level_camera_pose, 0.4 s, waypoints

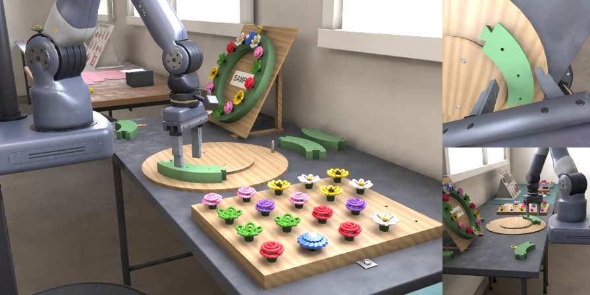R -84 338 1057, 1 100 0, -49 0 -87, 64. Base. Camera 396, -1 29 96, 100 2 0
R479585514501600500451500413064 B500500500

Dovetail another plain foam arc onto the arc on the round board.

R512581536500600500431499428064
